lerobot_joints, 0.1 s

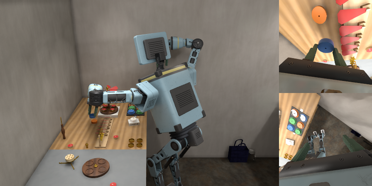R joints 24 137 36 117 144 -89 44, 341 -265 1187, 0 0 -100, 0 -100 0, 110. L joints 141 71 -119 110 81 -97 -37, 437 470 917, -9 35 -93, -96 -26 -1, 51. Torso joints 391. Base. Camera -1080 1307 1779, 69 -62 -38, -68 -74 -3
{"right_j1.pos": 24.4, "right_j2.pos": 137.3, "right_j3.pos": 36.1, "right_j4.pos": 116.7, "right_j5.pos": 144.3, "right_j6.pos": -88.9, "right_j7.pos": 43.7, "right_grip.pos": 100, "left_j1.pos": 140.9, "left_j2.pos": 70.7, "left_j3.pos": -119.4, "left_j4.pos": 110.5, "left_j5.pos": 81.2, "left_j6.pos": -97.2, "left_j7.pos": -36.8, "left_grip.pos": 47, "t1.pos": 391.3, "forward.pos": 0.0, "left.pos": 0.0, "turn_left.pos": 0.0}

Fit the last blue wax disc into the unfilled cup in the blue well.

{"right_j1.pos": 24.4, "right_j2.pos": 137.2, "right_j3.pos": 36.0, "right_j4.pos": 116.7, "right_j5.pos": 144.3, "right_j6.pos": -88.9, "right_j7.pos": 43.7, "right_grip.pos": 100, "left_j1.pos": 140.5, "left_j2.pos": 70.3, "left_j3.pos": -117.4, "left_j4.pos": 120.4, "left_j5.pos": 83.9, "left_j6.pos": -100.0, "left_j7.pos": -26.7, "left_grip.pos": 44, "t1.pos": 391.3, "forward.pos": -0.3, "left.pos": -0.1, "turn_left.pos": 0.0}
